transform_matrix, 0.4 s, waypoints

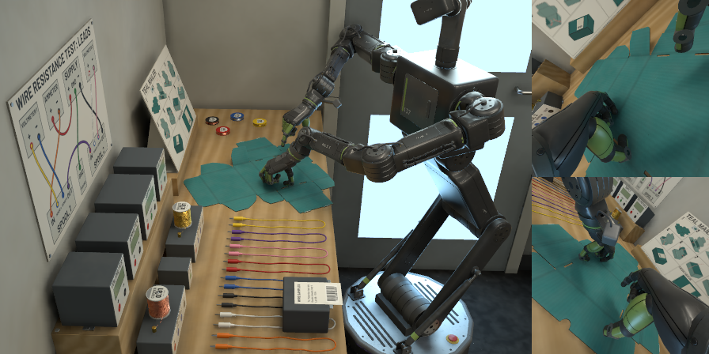R 360 -319 78, 19 4 -98, 95 23 19, 56, tips 16 -2 124, 15 95 125, 6 43 74, -10 40 66, -21 39 60. L 481 -194 -3, 0 1 -100, -86 51 0, 25, tips 14 -19 106, 17 -75 106, 6 -44 73, -9 -41 65, -21 -39 58. Base. Camera 1180 1302 1051, -34 -78 -53, -92 40 0
right matrix: -0.230 0.955 0.189 0.360 0.973 0.227 0.036 -0.319 -0.008 0.192 -0.981 0.078; gripper: 0.056; thumb: 0.016 -0.002 0.124; index: 0.015 0.095 0.125; middle: 0.006 0.043 0.074; ring: -0.010 0.040 0.066; little: -0.021 0.039 0.060
left matrix: -0.505 -0.863 -0.001 0.481 -0.863 0.505 0.006 -0.194 -0.005 0.004 -1.000 -0.003; gripper: 0.025; thumb: 0.014 -0.019 0.106; index: 0.017 -0.075 0.106; middle: 0.006 -0.044 0.073; ring: -0.009 -0.041 0.065; little: -0.021 -0.039 0.058
base: 0.000 0.000 0.000

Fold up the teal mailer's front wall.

right matrix: -0.242 0.964 0.112 0.325 0.970 0.241 0.024 -0.297 -0.004 0.115 -0.993 0.048; gripper: 0.031; thumb: 0.016 0.015 0.108; index: 0.016 0.078 0.108; middle: 0.006 0.044 0.074; ring: -0.010 0.040 0.067
left matrix: -0.505 -0.863 -0.004 0.480 -0.863 0.505 0.011 -0.191 -0.007 0.009 -1.000 -0.022; gripper: 0.027; thumb: 0.016 -0.018 0.107; index: 0.016 -0.076 0.107; ring: -0.010 -0.041 0.063; little: -0.022 -0.039 0.058
